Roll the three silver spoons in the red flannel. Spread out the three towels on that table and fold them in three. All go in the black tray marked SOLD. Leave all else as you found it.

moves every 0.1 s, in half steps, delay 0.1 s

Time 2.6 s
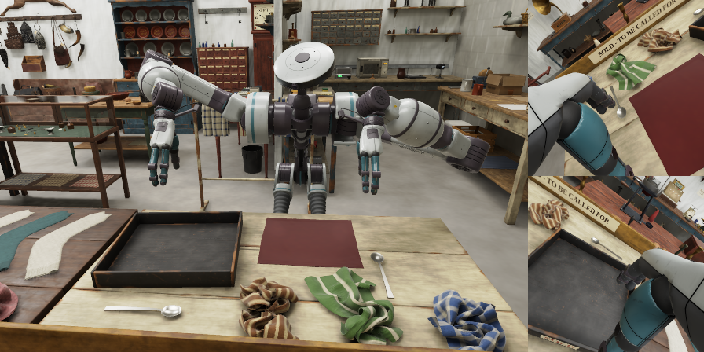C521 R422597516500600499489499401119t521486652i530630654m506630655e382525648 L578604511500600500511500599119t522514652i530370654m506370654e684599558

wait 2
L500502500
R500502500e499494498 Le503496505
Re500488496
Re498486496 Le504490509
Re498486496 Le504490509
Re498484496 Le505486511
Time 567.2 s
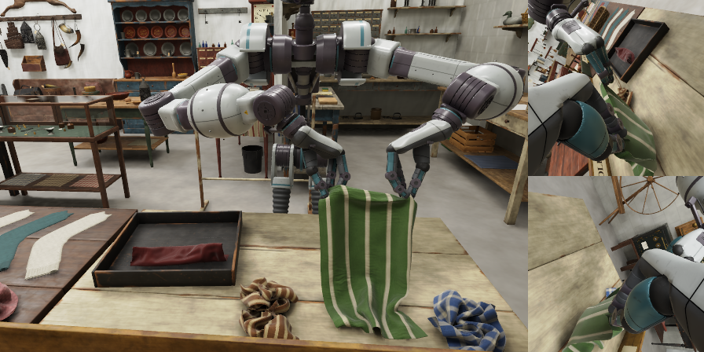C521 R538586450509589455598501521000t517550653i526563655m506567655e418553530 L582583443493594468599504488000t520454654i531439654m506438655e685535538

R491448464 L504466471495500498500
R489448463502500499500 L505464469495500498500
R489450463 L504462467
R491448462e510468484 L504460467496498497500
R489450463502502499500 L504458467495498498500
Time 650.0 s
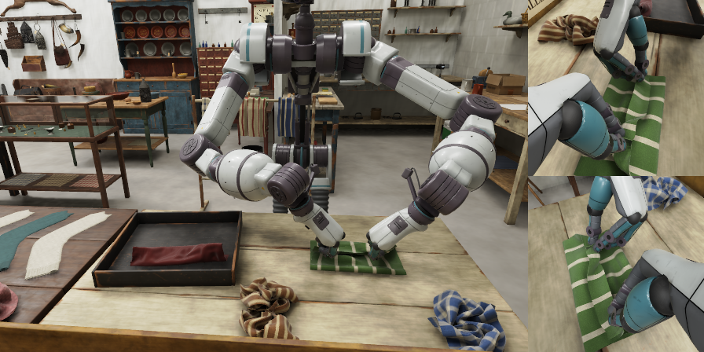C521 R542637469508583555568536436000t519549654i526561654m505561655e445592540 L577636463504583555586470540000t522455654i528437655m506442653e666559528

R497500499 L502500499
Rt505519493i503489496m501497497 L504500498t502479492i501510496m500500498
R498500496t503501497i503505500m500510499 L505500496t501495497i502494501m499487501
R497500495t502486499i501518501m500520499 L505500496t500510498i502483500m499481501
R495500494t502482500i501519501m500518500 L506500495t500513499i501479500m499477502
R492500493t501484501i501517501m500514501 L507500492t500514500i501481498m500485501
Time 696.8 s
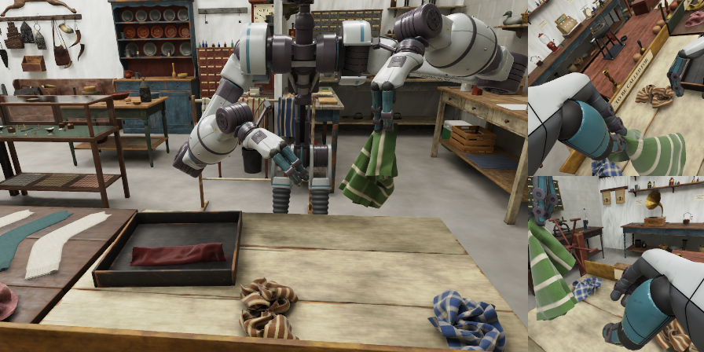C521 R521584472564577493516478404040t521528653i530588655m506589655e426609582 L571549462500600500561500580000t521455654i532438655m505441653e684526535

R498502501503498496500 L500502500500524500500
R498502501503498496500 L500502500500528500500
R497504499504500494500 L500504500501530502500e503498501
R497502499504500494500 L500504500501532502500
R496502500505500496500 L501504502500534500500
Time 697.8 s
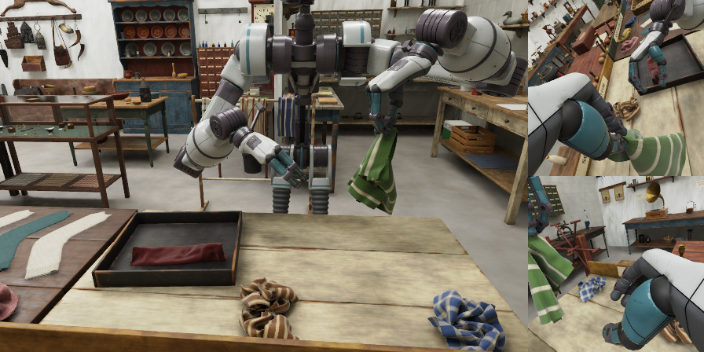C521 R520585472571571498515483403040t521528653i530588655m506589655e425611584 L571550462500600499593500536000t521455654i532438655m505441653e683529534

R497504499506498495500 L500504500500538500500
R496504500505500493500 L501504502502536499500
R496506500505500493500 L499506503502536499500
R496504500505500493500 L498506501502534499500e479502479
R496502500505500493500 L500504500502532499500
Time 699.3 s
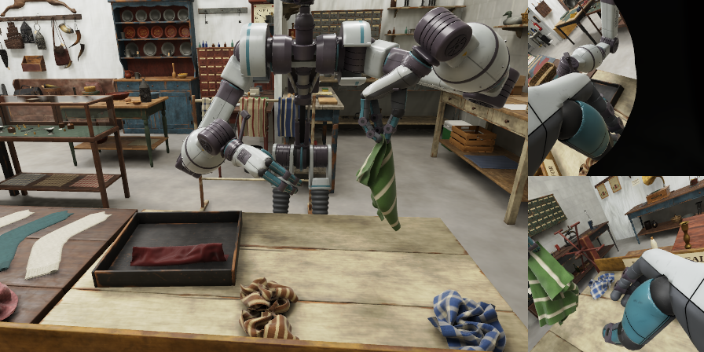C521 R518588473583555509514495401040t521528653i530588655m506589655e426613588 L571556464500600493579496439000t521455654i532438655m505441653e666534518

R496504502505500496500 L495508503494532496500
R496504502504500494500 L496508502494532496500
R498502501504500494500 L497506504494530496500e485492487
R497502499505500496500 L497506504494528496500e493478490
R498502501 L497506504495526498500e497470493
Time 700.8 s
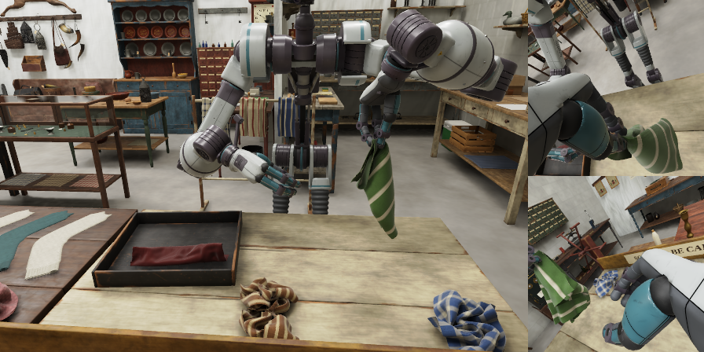C521 R516589474587547513515500401040t521528653i530588655m506589655e427613590 L569559465498599483537485408000t521455654i532438655m505441653e660528513

hold
hold
hold
hold
hold
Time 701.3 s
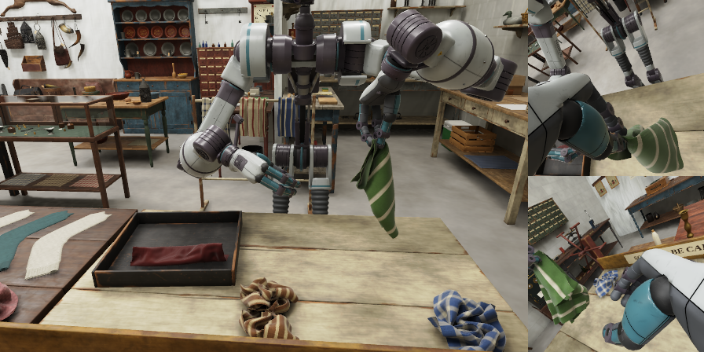C521 R516589474587547513515500401040t521528653i530588655m506589655e427613590 L569559465498599483537485408000t521455654i532438655m505441653e660528513

hold
R507498497500498496500t500505500i500496500m500496500
R514498493503496492500t500506500i500494500m500494500
R520498490504494489500t500506500
R523498489503494488500t500501500i500499500m500499500
R525498488503494488500t501506499i500496499m500498499
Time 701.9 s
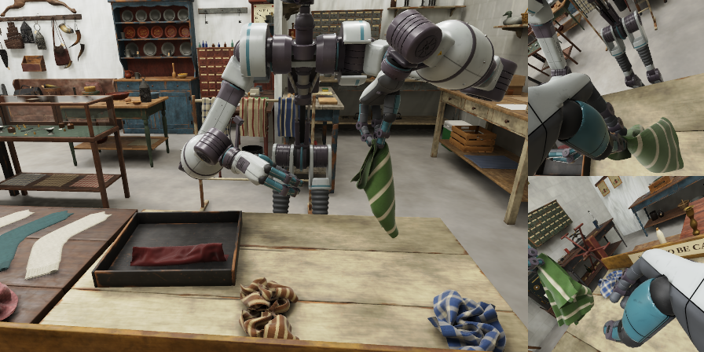C521 R519588473589543516518501402030t521533653i530583655m506583655e430614588 L569559465498599483537485408000t521455654i532438655m505441653e660528513

R528496489505494487500t500501500i500498500m500498500
R529496486506492484500t500503499i500497499m500498499
R531496487506492484500t500507498i500495499m500497499
R533498486506492484500t500499500i500500501m500499500
R535498485504492485500i500501501
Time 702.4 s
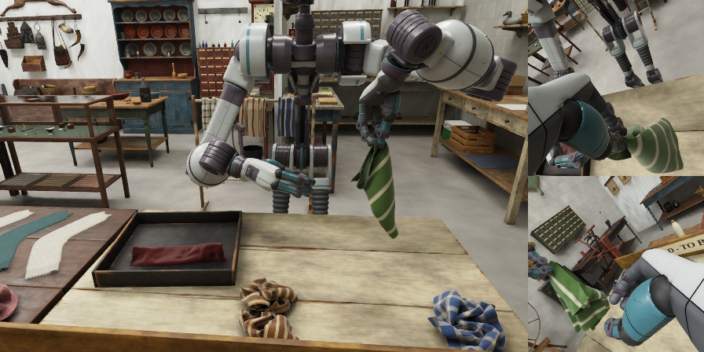C521 R527587469593529524525502403022t521537652i530579654m506581654e438617583 L569559465498599483537485408000t521455654i532438655m505441653e660528513

R532496484504492485500
R532496484506492484500
R533498486506492484500
R531498487506494484500
R530496488506494484500
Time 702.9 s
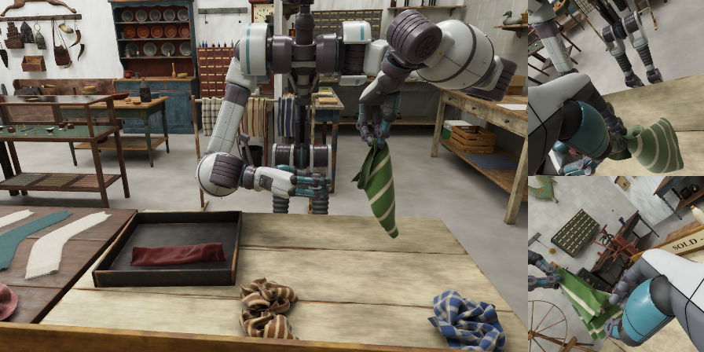C521 R536586465593514533533502406025t521535653i530580655m506581654e448619577 L569559465498599483537485408000t521455654i532438655m505441653e660528513

R528496489504494485500
R526496490503494488500
R524498490504494489500
R520500490503496492500e514496487
R514500493503496492500e501494488
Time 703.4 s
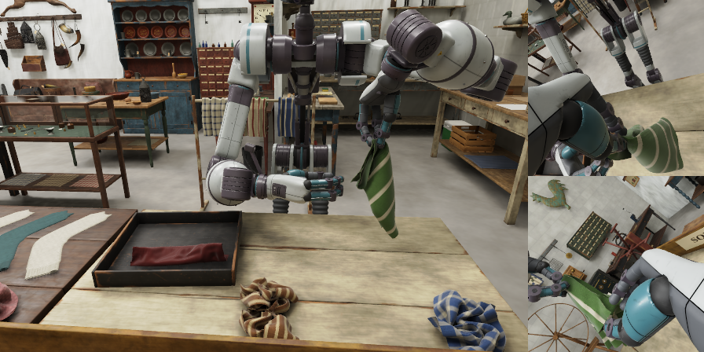C521 R543584463592500539539501408025t521535653i530580655m506581654e458620572 L569559465498599483537485408000t521455654i532438655m505441653e660528513

R507498497
hold
hold
hold
hold
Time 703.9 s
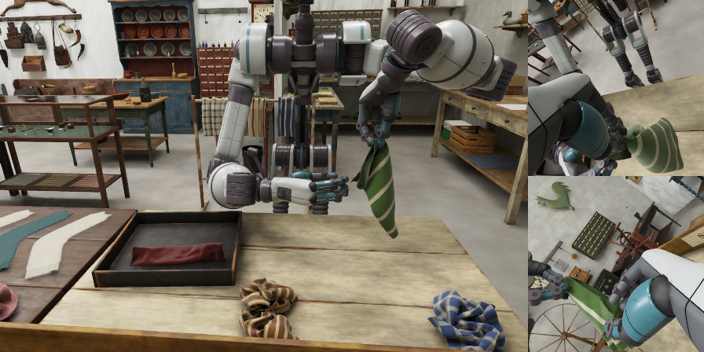C521 R545584462591497541541500409025t521535653i530580655m506581654e458619571 L569559464498599483537485408000t521455654i532438655m505441653e660528513

hold
R505498497
R513496496
R521496497e500496491
R521498498e491494491
R520498499e488492493
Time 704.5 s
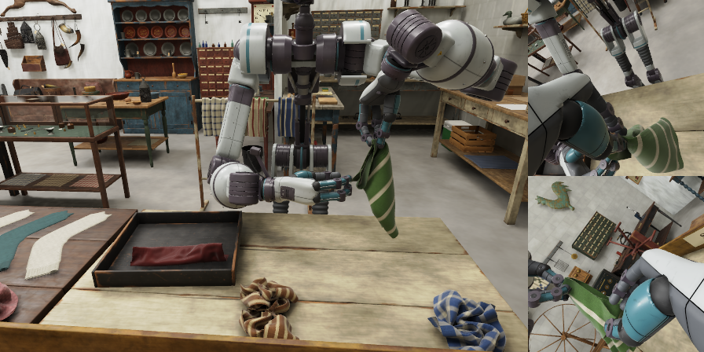C521 R548583461591497541541500409025t521535653i530580655m506581654e459618569 L569559465498599483537485408000t521455654i532438655m505441653e660528513

R519498502e489494496
R520498508e496498500
R521500512
R521498512
R520498513
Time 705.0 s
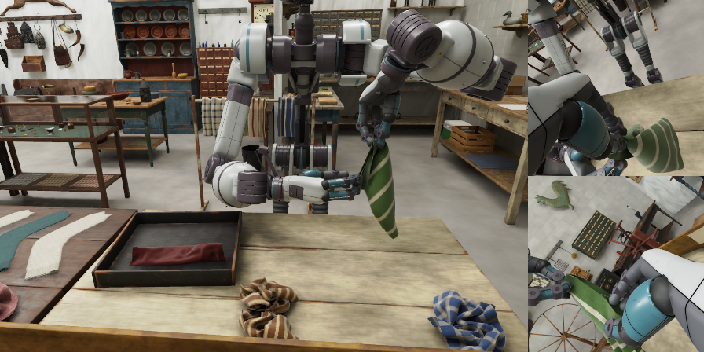C521 R553583462591497541541500409025t521535653i530580655m506581654e457617569 L569559465498599483537485408000t521455654i532438655m505441653e660528513

R515500513
R512500510
hold
hold
hold
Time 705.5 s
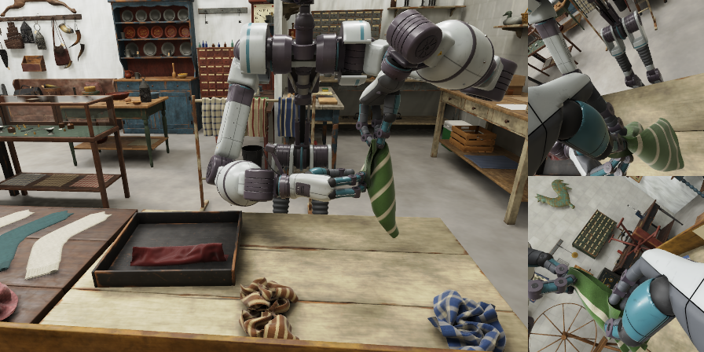C521 R557582465591497541541500409025t521535653i530580655m506581654e458618570 L569559465498599483537485408000t521455654i532438655m505441653e660528513

hold
Rt500503500i500496500m500497500
Rt500504500i500494500m500495500
Rt500504500i500494500
Rt500504500i500494500m500495500
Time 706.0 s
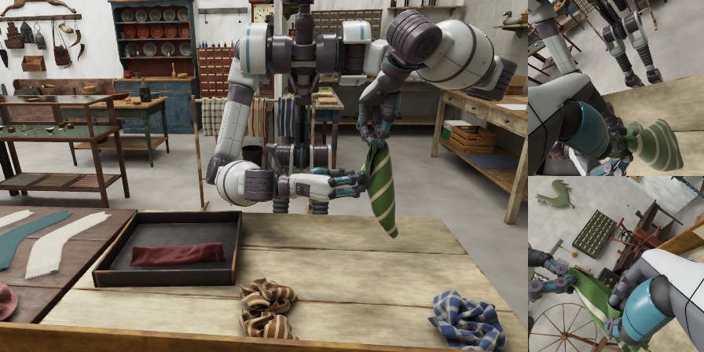C521 R557583465591497541541500409020t522537653i530577655m506578654e458618570 L569559465498599483537485408000t521455654i532438655m505441653e660528513

Rt500503500i500494500m500495500
Rt500503500i500494500m500495500
Rt500504500i500493499m500495500
Ri500493499m500495500
Rt500504500i500494500m500495500
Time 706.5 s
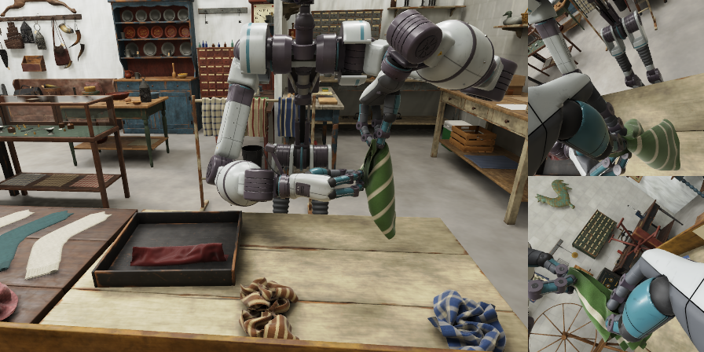C521 R557583465591497541541500409007t522542653i530568655m506571655e458618570 L569559465498599483537485408000t521455654i532438655m505441653e660528513

Rt500504500i500495500m500495500
Rt500504500i500496499m500495500
Rt500505500m500495500
Rt500506500m500495500
Rt501507498i499493498m500499499
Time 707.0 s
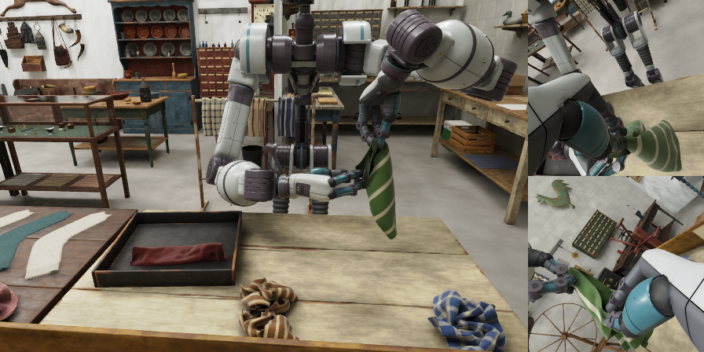C521 R557583465591497541541500409000t521545654i530564655m506563655e458618570 L569559465498599483537485408000t521455654i532438655m505441653e660528513

Rt502516494i499487495m500496497
Rt503525490i498481492m500494496
Rt504527490i498481492m500493497
R502500499t504525491
hold
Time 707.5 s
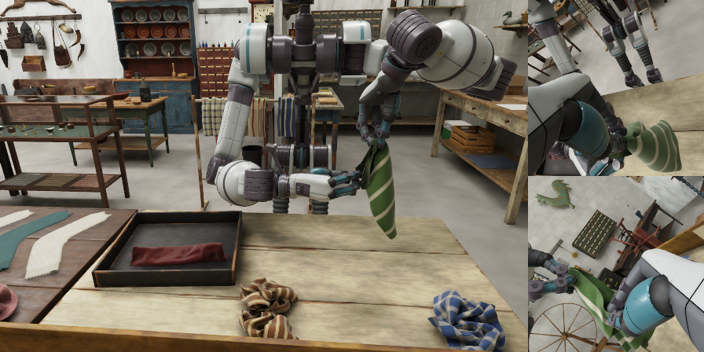C521 R557582465591497541541500409000t518548653i526564655m506558652e458618570 L569559465498599483537485408000t521454654i532438655m505441653e660528513

hold
hold
R499500498
hold
hold
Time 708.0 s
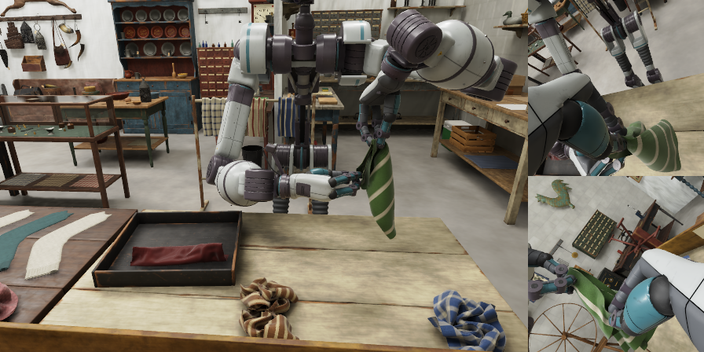C521 R557583465591497541541500409000t518548653i525563655m506557652e458618570 L569559465498599483537485408000t521454654i532438655m505441653e660528513

hold
R502500499
hold
hold
hold
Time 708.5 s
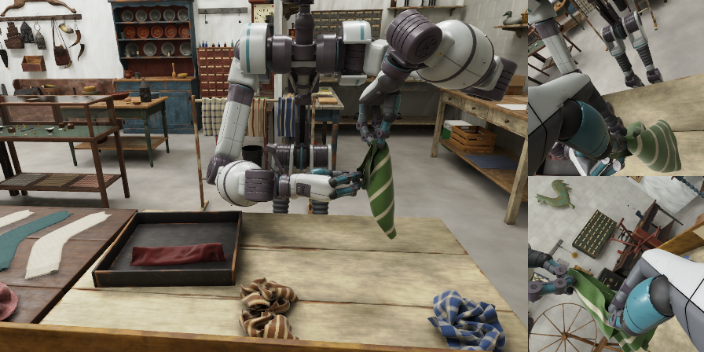C521 R558582464591497541541500409000t518548653i525563655m506557652e459618569 L569559465498599483537485408000t521454654i532438655m505441653e660528513

hold
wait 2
R496496502497498504500 L502506499500494500500
R494492501495498507500 L506512499501490502500
R493486499494496510500 L508516498501486502500
R494484501492494511500 L511520499501482502500
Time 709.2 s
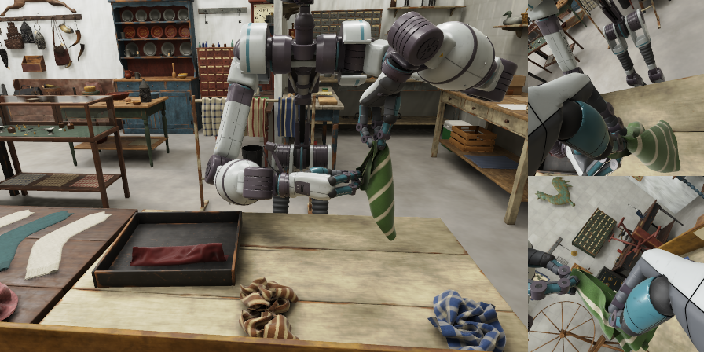C521 R557582465591500541541500409000t518548653i525563655m506557652e457617568 L570560464498599483541486410000t521455654i532438655m505441653e661529513

R491482500490494512500 L513522498502480504500
R489484501491494513500 L513524498502480504500
R489482501491492513500 L513524498502480504500
R489482501491492513500 L513524498502480504500
R491484500491494513500 L511522499502482504500
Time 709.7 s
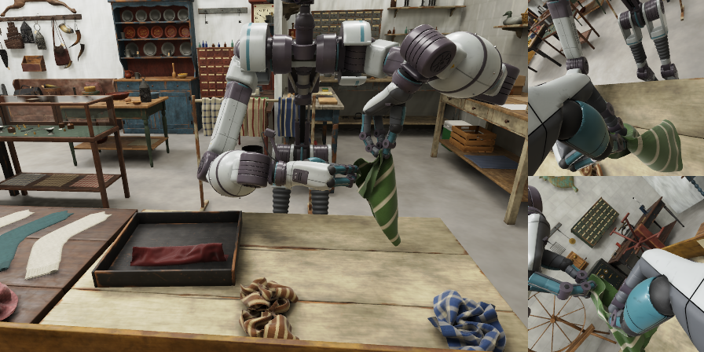C521 R554578465588513546547498412000t518548653i525564655m506558653e451612562 L573566464499599485557488419000t521455654i532438655m505441653e666532518

R492484502492494511500 L511518499502484504500
R495486503494494510500 L508516498502486504500
R496490500495496507500 L506512499501488502500e514498511
R496494500
hold
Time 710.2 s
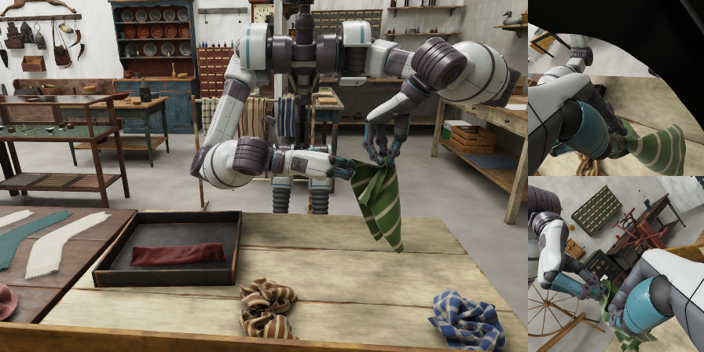C521 R552574465584525549551496414000t518548653i525564655m506558653e447607557 L575571464498599486569491428000t521455654i532438655m505441653e671534522

L500500500
hold
hold
hold
hold
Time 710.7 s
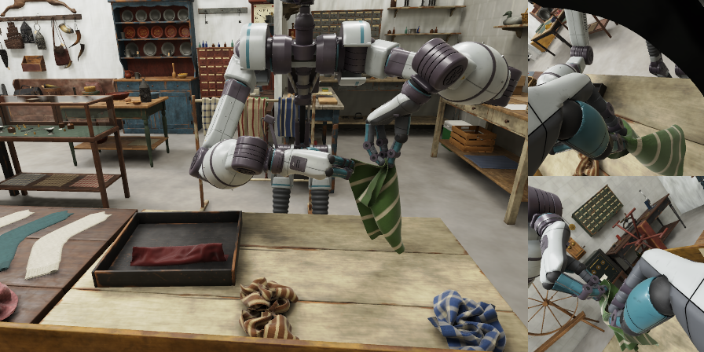C521 R552574466583525549551496414000t518548653i525564655m506558653e447607557 L575571464498599486569491428000t521454654i532438655m505441653e671533523

hold
hold
hold
hold
hold
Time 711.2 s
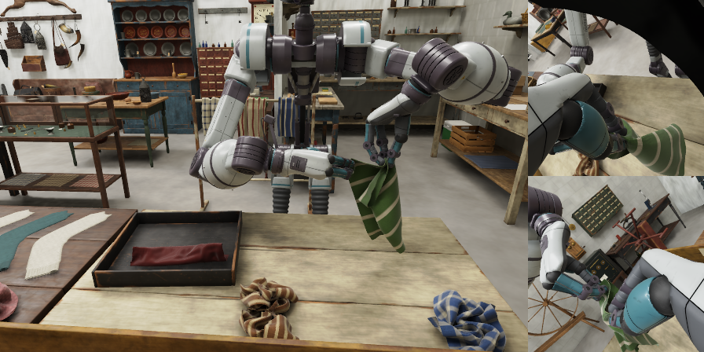C521 R552574466583525549551496414000t518548653i525564655m506558653e447607557 L576571464498599486569491428000t521455654i532438655m505441653e671533523

hold
hold
hold
L500500500500496500500
L502500499501494502500t502479492i497511495m501499499
L504500500501494502500t501497497i498492501m500486501
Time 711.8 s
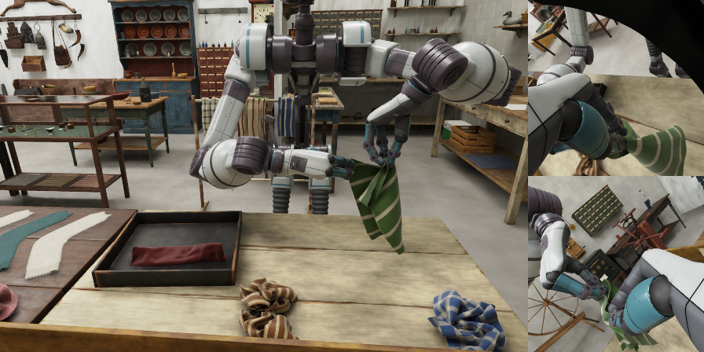C521 R552574466583525549551496414000t518548653i525564655m506558653e447607557 L575571464499599486570491429000t521454654i532438655m505441653e672533523

L504500500498494501500t501512499i499480500m500480502
L504500500498492501500t502515500i500478501m500476502
R500498500 L506500499501490502500t501517501i500479499
R499496498499498503500 L511498499501486502500t500508500i500490498m500492500
R497494499497494504500 L516498497501484502500i500497499
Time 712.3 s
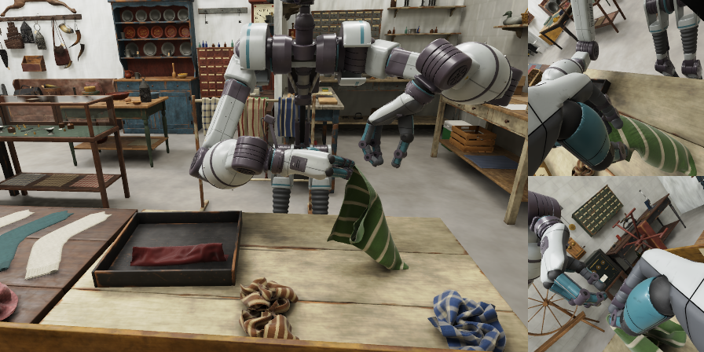C521 R552574466583525549551496414000t518548653i525564655m506558653e447607557 L577571464498599486575492434031t521468653i530417656m506416655e674534525

R495488498495488507500 L527496496503480501500
R492484497492484511500 L535498494505476502500
R490478494490482512500 L543496492505472502500
R490478494488478512500 L545496492505470502500
R490472494486476513500 L546494489505468502500
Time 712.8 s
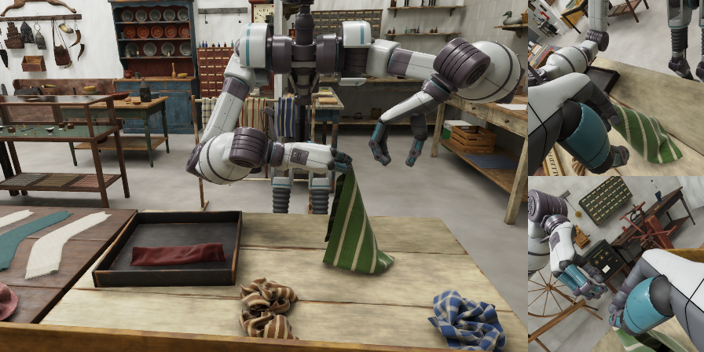C521 R550571465575534556561496421000t518549653i525564655m506558653e446601549 L584570462500599489587495451036t522470653i530414655m506414655e680533531

R490470494486474513500 L546494489505468502500e527486533
R490472494486474513500 L542496491507470501500e526486530
R493472495485474514500 L538494491508470503500e522488527
R496474495484476512500 L529500490508472503500
R499470494485476510500 L522496490508474503500
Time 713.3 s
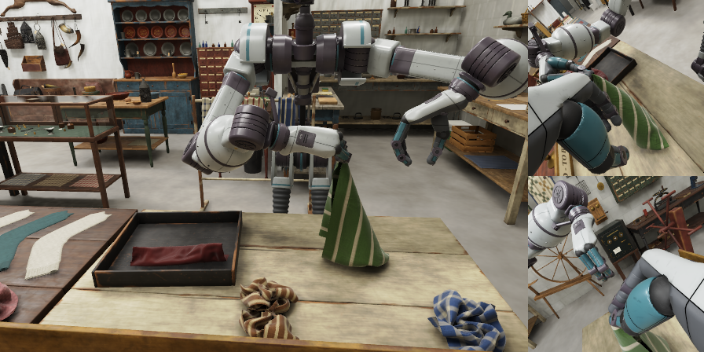C521 R547565464556550566578495438000t518549653i525564655m506558653e447588535 L596569460501600496598498478036t522470653i530414655m506414655e687530539

R501476493484478508500 L514500491508476503500
R503476492483480506500 L509502491509478505500
R501474493483480506500 L506502490512480506500
R504476494480478505500 L506504488512480507500
R504474494478478504500 L505504487512478507500
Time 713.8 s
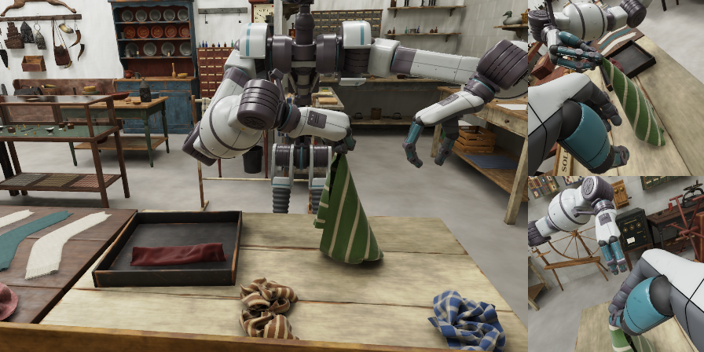C521 R546558463538564567589493456000t518549653i525564655m506558653e451576525 L600569457497600506600503500036t522470653i530414655m506414655e689530542

R503472492478478504500 L506506486515478508500
R503470492478478504500e503444470 L506506486518480509500
R503472492476478505500e492434470 L506508484518480509500
R501470493475478503500e496440473 L506510484518478509500
R501472493475476503500e499442476 L506512484519478511500
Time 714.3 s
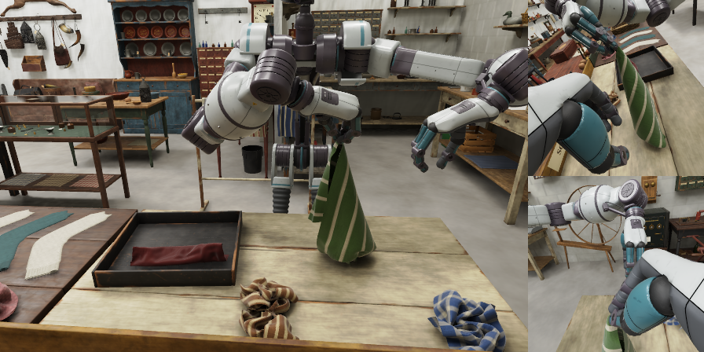C521 R546552461523577559596490475000t518549653i525564655m506558653e454562516 L601570454488598518598508519036t522470653i530414655m506414655e688532542

R503472492473476504500e496440478 L506512484519478511500
R503468492472476502500e499444480 L506508481520478513500
R501472493472478502500e506456484 L506512481520480513500
R501474493473478504500e502452486 L505514482520480513500
R501472493472476502500e493442486 L503512483520480513500
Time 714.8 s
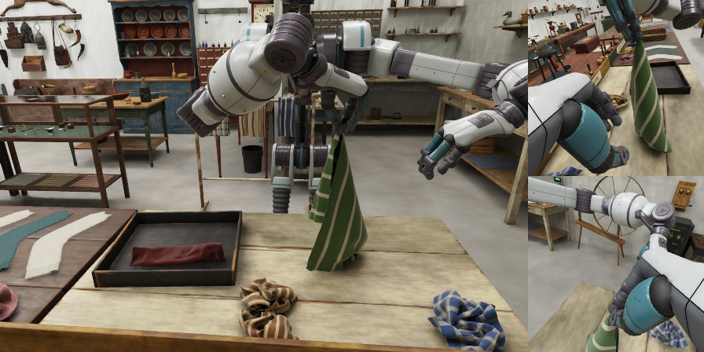C521 R546545457508592539600491502000t518549653i525564655m506558653e454548511 L602573450472590533590513542036t522470653i530414655m506414655e687535541

R499472494472476502500e497450488 L505512482520480513500
R499474494474478501500e505464491 L504516485520480513500
R502474495474478501500 L506514484520480513500
R502474495475478503500 L506512484520480513500
R499478494475480503500 L504514485520480513500
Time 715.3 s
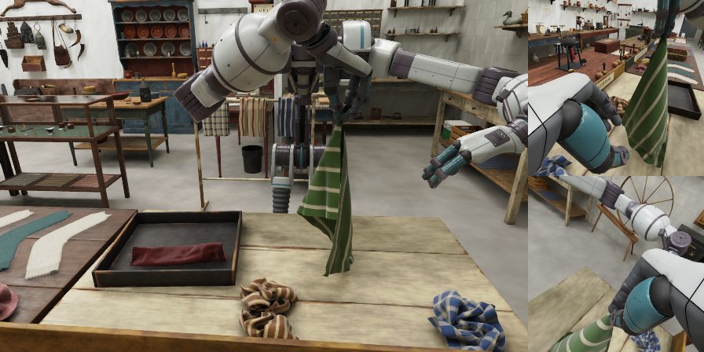C521 R545537455500599515597496525000t518549653i525564655m506558653e454536508 L602576445455578543579513561036t522470653i530414655m506414655e686538541

R499478494475480503500 L504514485519482511500
R499480494477480502500 L502514486516482510500
R500478496479480502500 L502514486516482510500
R500480496479482502500 L503512488516484510500e502504504
R500482496479484503500 L504510489516486510500
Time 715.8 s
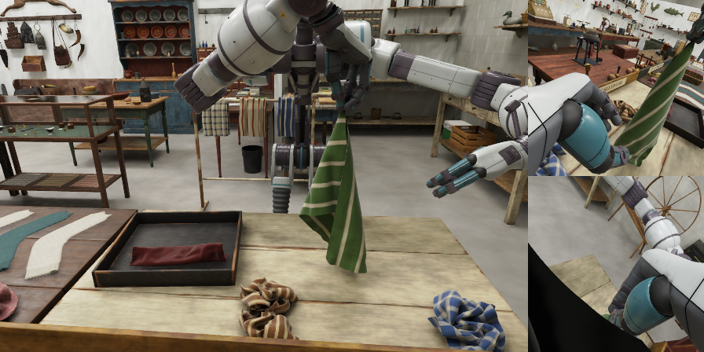C521 R545532452497600494591506541000t518550653i525564655m506558653e455530506 L602579442441566546567509574036t522470653i530414655m506414655e686542542

R498484496481486502500 L504510489513486509500
R498484496483486502500 L502510490512486507500
R498488496486486503500 L501508493512488506500
R499490498487488502500 L502506495509490505500
R501490497489492501500 L502504495507490505500
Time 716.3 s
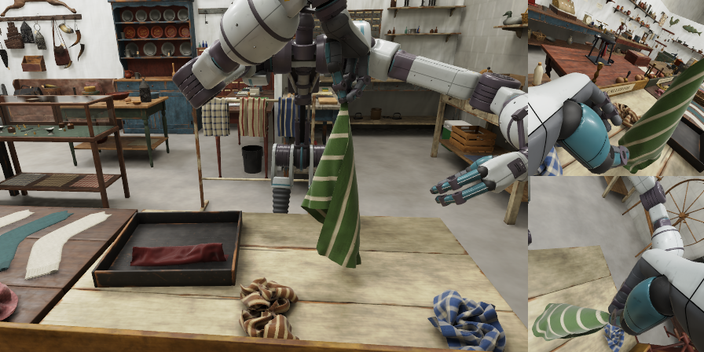C521 R545528450497597476584516552000t518550653i525563655m506558653e454526506 L602581439430554546556503583036t522470653i530414655m506414655e686543543

R499494498494496501500 L501504497
hold
hold
L499500498
hold
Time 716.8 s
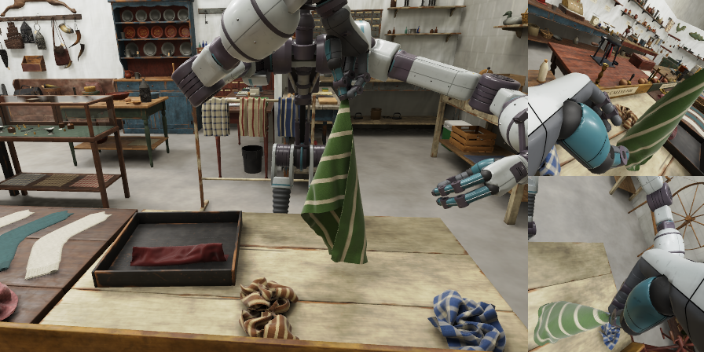C521 R545526450497595469581520555000t518550653i526563655m506558653e454526506 L602582438426550544552501586036t522470653i530414655m506414655e687544544

hold
hold
hold
hold
hold
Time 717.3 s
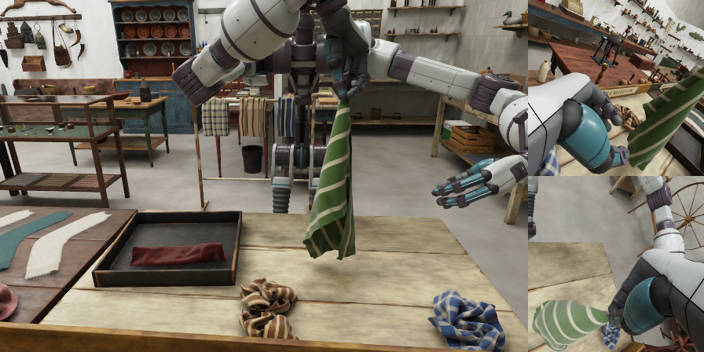C521 R545526450497595469581520555000t518550653i526563655m506558653e454526506 L602582438426550544552501586036t522470653i530414655m506414655e686544543

hold
hold
hold
hold
hold
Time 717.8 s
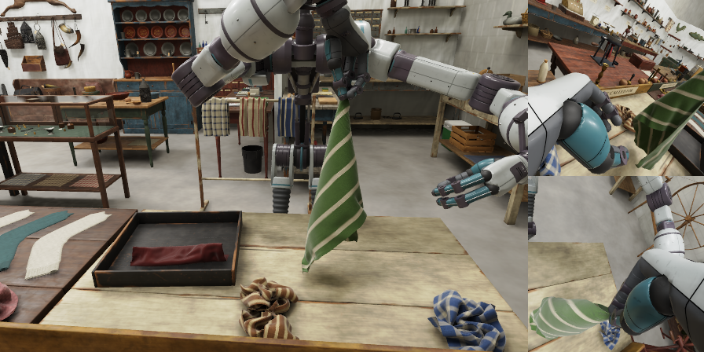C521 R545526450497595470581520555000t518550653i526563655m506558653e454526506 L602582438426550544552501586036t522470653i530414655m506414655e686544543

hold
hold
hold
hold
hold
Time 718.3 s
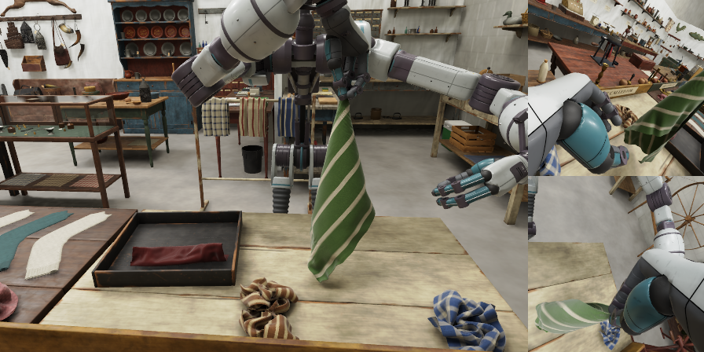C521 R545526450497595470581520555000t518550653i526563655m506558653e454526506 L602582438426550544552501586036t522470653i530414655m506414655e686544543

hold
hold
hold
hold
hold
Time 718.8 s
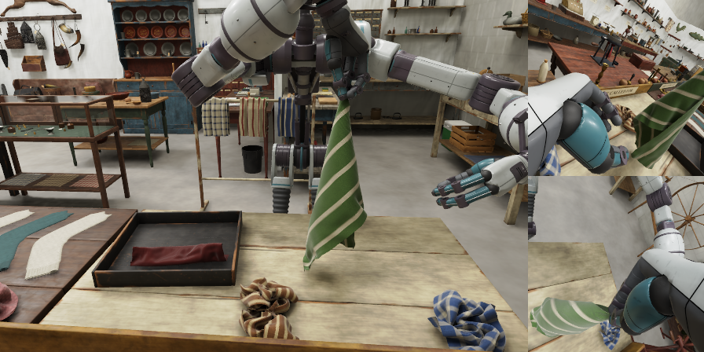C521 R545526450497595470581520555000t518550653i526563655m506558653e454526506 L602582438426550544552501586036t522470653i530414655m506414655e686544543

hold
hold
hold
hold
hold
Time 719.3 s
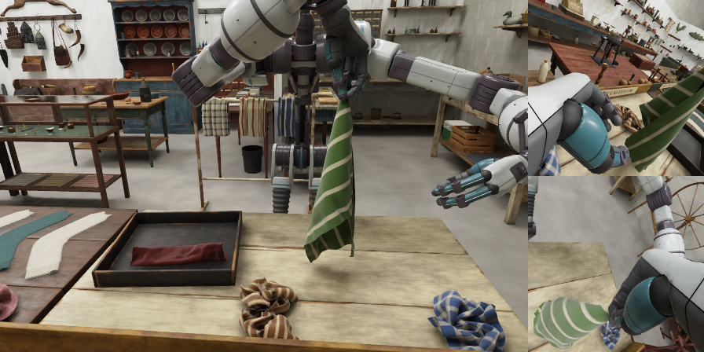C521 R545526450497595470581520555000t518550653i526563655m506558653e454526506 L602582438426550544552501586036t522470653i530414655m506414655e686544543

hold
hold
hold
hold
hold
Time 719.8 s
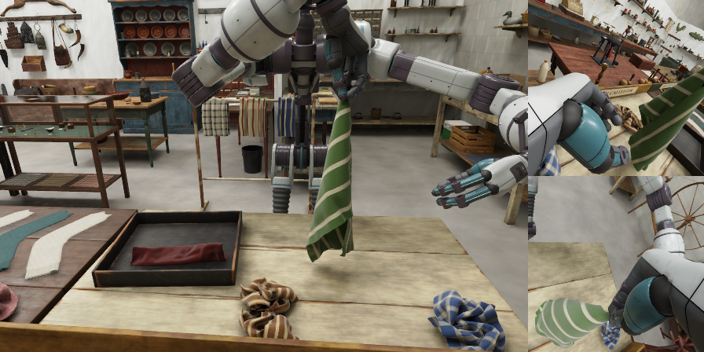C521 R545526450497595470581520555000t518550653i526563655m506558653e454526506 L602582438426550544552501586036t522470653i530414655m506414655e686544543

hold
hold
hold
hold
hold
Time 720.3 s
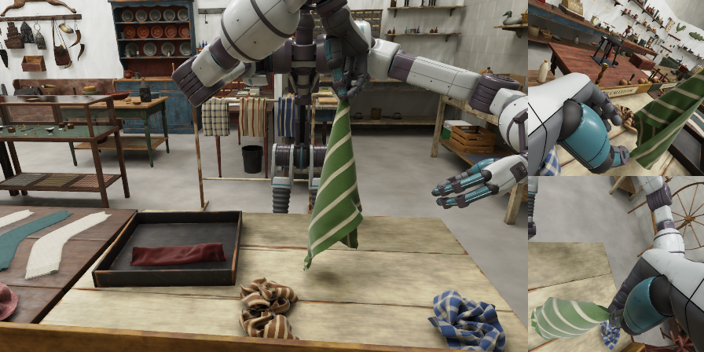C521 R545526450497595470581520555000t518550653i526563655m506558653e454526506 L602582438426550544552501586036t522470653i530414655m506414655e686544543

hold
hold
hold
hold
hold
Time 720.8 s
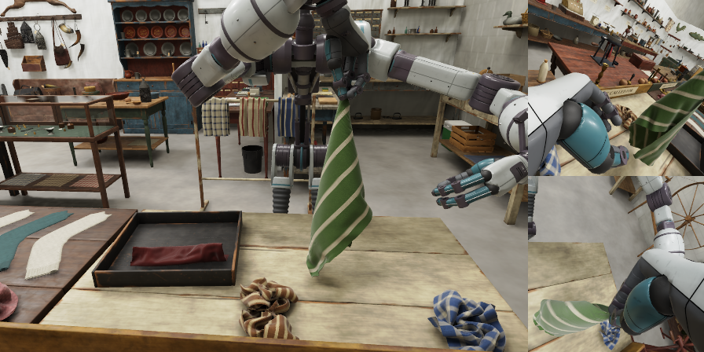C521 R545526450497595470581520555000t518550653i526563655m506558653e454526506 L602582438426550544552501586036t522470653i530414655m506414655e686544543

hold
hold
hold
hold
hold
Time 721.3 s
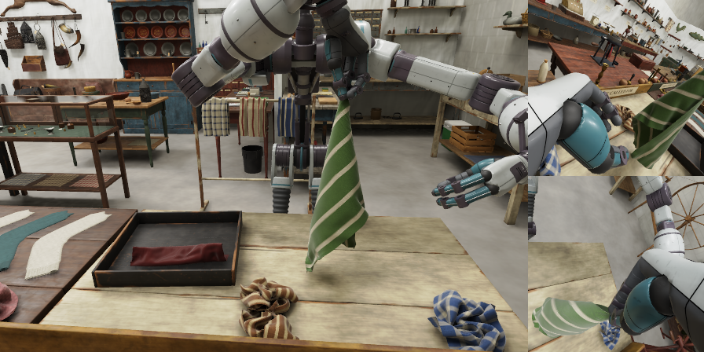C521 R545526450497595470581520555000t518550653i526563655m506558653e454526506 L602582438426550544552501586036t522470653i530414655m506414655e686544543

hold
hold
hold
hold
hold
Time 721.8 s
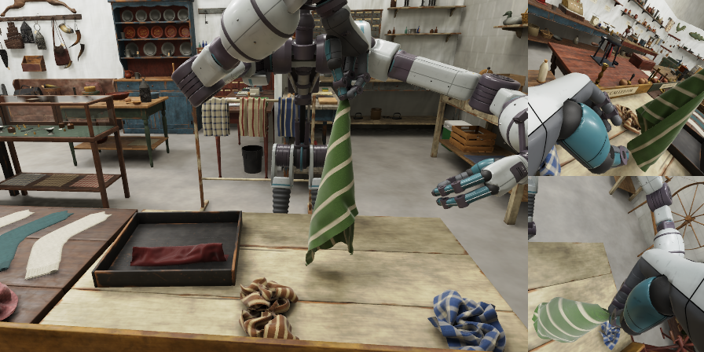C521 R545526450497595470581520555000t518550653i526563655m506558653e454526506 L602582438426550544552501586036t522470653i530414655m506414655e686544543

hold
hold
hold
hold
hold
